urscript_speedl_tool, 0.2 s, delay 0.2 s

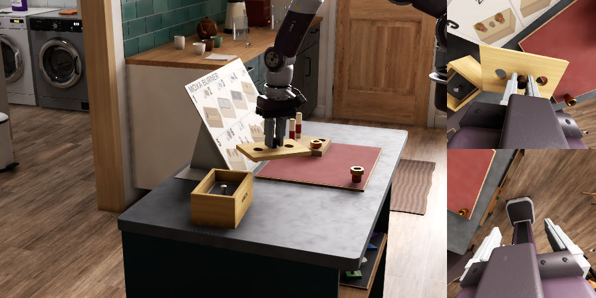R 625 356 1670, 0 100 0, 92 0 40, 94. L 127 513 1563, -5 100 1, 92 4 40, 21. Base. Camera 1495, 0 32 95, 100 1 0

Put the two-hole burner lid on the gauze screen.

speedl(in_tool([0.000, 0.000, 0.000, 0.00, 0.00, 0.00]), a=5) # right
rq_move(0) # right
speedl(in_tool([-0.061, -0.169, -0.030, 0.03, -0.01, -0.68]), a=5) # left
rq_move(254) # left
set_base([0.000, 0.000, 0.00])
